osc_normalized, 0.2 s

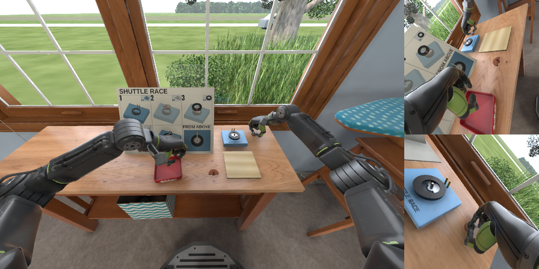R 653 -292 7, 0 0 -100, 91 42 0, 8, tips 18 30 106, 18 62 108, 6 44 67, -10 40 59, -21 39 54. L 421 95 81, 1 0 -100, -72 70 -1, 7, tips 17 -31 107, 18 -63 108, 6 -44 74, -10 -40 66, -21 -39 60. Base. Camera 105 -1 506, 74 0 -68, -1 -100 0

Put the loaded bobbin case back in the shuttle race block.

[-0.001, -0.002, 0.046, 0.000, 0.000, 0.000, 1.00, 0.000, 0.000, 0.000, 0.000, 0.000, 0.000, 0.000, 0.000, -0.009, 0.000, 0.000, 0.000, -0.001, 0.007, -0.005, 0.000, 0.000, 0.000, 0.000, 0.000, 0.000, 0.85, 0.000, 0.000, 0.000, 0.000, 0.000, 0.000, 0.000, 0.000, 0.000, 0.000, 0.000, 0.000, 0.000, 0.000, 0.000, 0.000, 0.000, 0.000]
